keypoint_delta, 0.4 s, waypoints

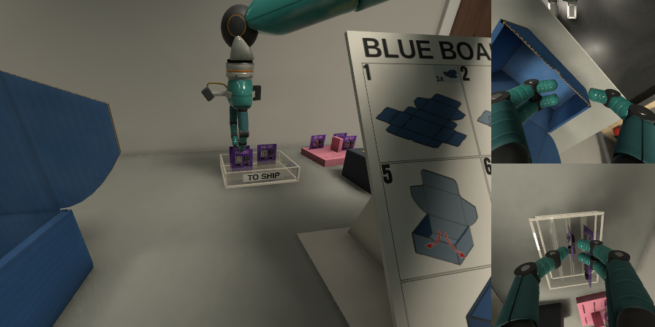R -13 129 462, -1 99 11, -18 -11 98, 14, tips 0 -16 145, 12 14 147, -12 15 147. L -323 73 -13, 0 100 0, -61 0 -79, 40, tips 0 29 130, 12 -28 130, -12 -28 130. Base. Head -51 22. Camera 1070, 0 37 93, 100 0 0

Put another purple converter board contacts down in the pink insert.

R500518500500501497498500505t500500500i500500500m500501500 L501500500502499504496499497t500500500i500499500m500500499 B500500500
